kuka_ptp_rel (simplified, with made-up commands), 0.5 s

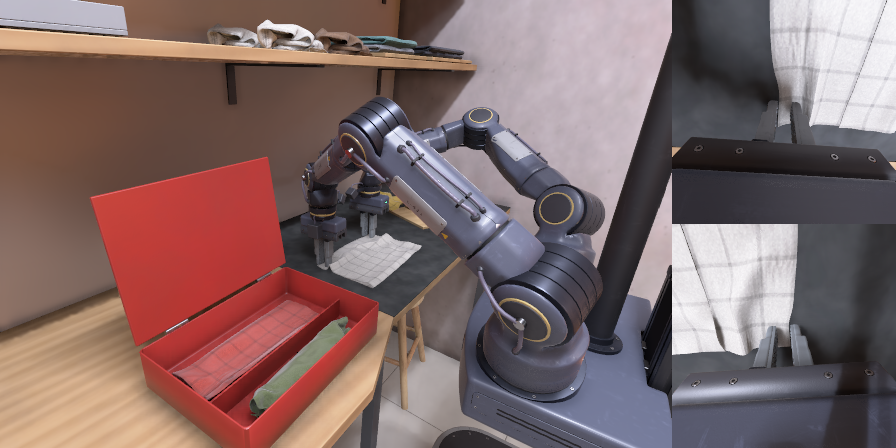R joints 24 56 44 78 -58 74 -56, 557 -206 13, -4 0 -100, 100 -1 -4, 16. L joints -14 60 10 68 -29 65 -54, 559 23 13, -5 0 -100, -100 1 5, 16. Torso joints 442. Base. Camera 56 736 471, 51 -77 -38, -83 -56 2

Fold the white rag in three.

R: PTP_REL {A1 0.36, A2 -0.45, A3 -0.02, A4 1.16, A5 0.01, A6 -0.56, A7 0.48}
R: GRIP(9.3)
L: PTP_REL {A1 -0.19, A2 -0.52, A3 -0.16, A4 1.31, A5 -0.15, A6 -0.70, A7 0.63}
L: GRIP(8.9)
